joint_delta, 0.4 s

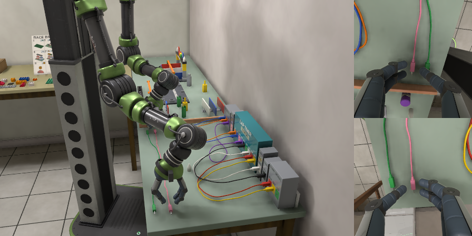R joints 31 13 72 -33 -110 -56, 409 -483 823, 0 0 -100, 93 36 0, 25, tips 0 -22 146, 12 20 147, -12 20 146. L joints -41 -15 103 36 -106 66, 228 13 822, 0 0 -100, -93 -36 0, 25, tips 0 22 146, 12 -20 147, -12 -20 147. Torso joints 726. Base. Camera 597 -1260 1508, -18 88 -44, 98 19 -2

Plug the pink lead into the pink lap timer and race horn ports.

R500509445508539526501t500500500i500500500m500500500 L502505457497535484501t500500500i500500500m500500500 B500500500
